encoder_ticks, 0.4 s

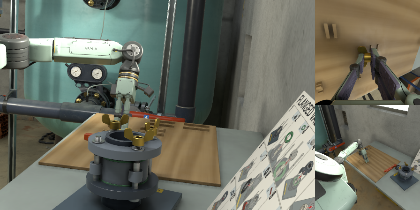R joints -73 100 95 58 -130 -97 -168, 707 334 34, 1 -48 -88, 2 -88 48, 14. Torso joints 580. Base. Camera 921 -909 376, -9 98 -20, 99 10 8
1223,3187,3133,2711,573,941,132,14,580,0,0,2048

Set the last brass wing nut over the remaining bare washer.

1224,3195,3129,2706,579,935,146,0,580,0,0,2048
